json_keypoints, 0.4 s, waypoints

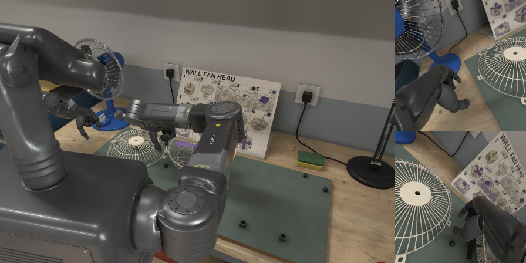R 537 2 77, -3 -14 -99, 97 -23 1, 16, tips 15 25 124, 15 69 125, 6 44 75, -10 40 66, -22 39 59. L 579 315 73, -2 -24 -97, -97 23 -3, 32, tips 15 -14 124, 15 -79 125, 6 -44 75, -10 -40 66, -22 -39 59. Base. Camera -286 -301 714, 82 17 -55, 20 -98 -1
{"right": {"points": [540.1, 17.9, 195.4, 519.6, 5.9, 76.4, 554.5, -2.6, 76.6], "thumb": [15.2, 25.1, 124.4], "index": [15.1, 68.6, 125.2], "middle": [6.2, 43.6, 74.8], "ring": [-9.6, 40.5, 66.2], "little": [-21.6, 39.2, 59.0]}, "left": {"points": [581.7, 344.0, 189.0, 553.6, 320.9, 71.8, 604.3, 308.9, 73.6], "thumb": [15.4, -14.2, 124.1], "index": [14.9, -79.0, 125.5], "middle": [6.2, -43.6, 74.6], "ring": [-9.6, -39.9, 66.1], "little": [-21.5, -39.4, 59.5]}, "base": [0.0, 0.0, 0.000]}

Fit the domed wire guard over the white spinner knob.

{"right": {"points": [542.3, 22.6, 164.5, 521.1, 11.7, 45.5, 555.9, 3.4, 45.5], "thumb": [15.0, 25.3, 124.4], "index": [15.1, 68.8, 125.6], "middle": [6.1, 44.3, 74.4], "ring": [-9.7, 40.5, 65.5], "little": [-21.3, 39.3, 58.7]}, "left": {"points": [583.2, 345.0, 176.4, 554.9, 322.1, 59.0, 606.0, 309.9, 60.9], "thumb": [15.6, -14.2, 124.3], "index": [14.8, -79.4, 125.6], "middle": [6.2, -43.7, 74.8], "ring": [-9.7, -40.0, 65.5], "little": [-21.4, -39.4, 59.5]}, "base": [0.0, 0.1, 0.000]}
